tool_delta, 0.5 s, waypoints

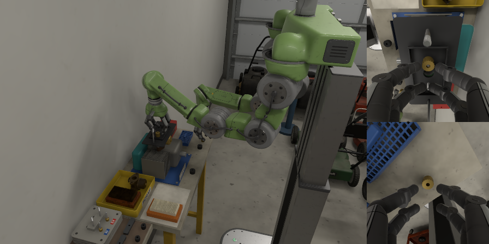R 123 869 1297, 9 99 -13, 82 0 57, 28, tips 19 -22 147, 18 22 147, -18 22 147, -18 -22 147. L -108 688 1089, 5 99 14, -95 0 31, 21, tips 18 19 146, 18 -18 147, -18 -10 144, -18 9 144. Base. Camera 1771, 0 51 86, 100 0 0

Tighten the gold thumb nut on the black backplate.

R500500500500500500501i500500500m500500500r500500500 L510516506480500372481t500493501i500505500m500496503r500503503 B500500500
